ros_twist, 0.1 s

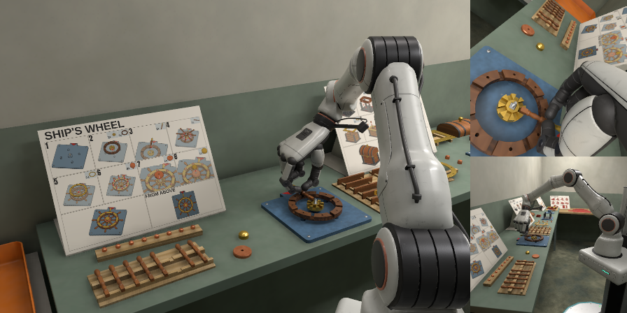R 380 -486 36, 0 0 -100, 65 76 0, 0, tips 24 54 155, 26 78 157, 10 64 89, -14 61 79, -31 60 72. Base. Camera 81 583 603, 39 -84 -38, -91 -42 -1

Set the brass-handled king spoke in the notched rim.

twist: {linear: {x: 0.007, y: 0.003, z: -0.011}, angular: {x: 0.00, y: 0.00, z: 0.00}}
gripper: {position: 0.000}
thumb: {thumb_x: 0.000, thumb_y: 0.000, thumb_z: 0.000}
index: {index_x: 0.000, index_y: 0.000, index_z: 0.000}
middle: {middle_x: 0.000, middle_y: 0.000, middle_z: 0.000}
ring: {ring_x: 0.000, ring_y: 0.000, ring_z: 0.000}
little: {little_x: 0.000, little_y: 0.000, little_z: 0.000}
cmd_vel: {linear: {x: 0.000, y: 0.000}, angular: {z: 0.00}}
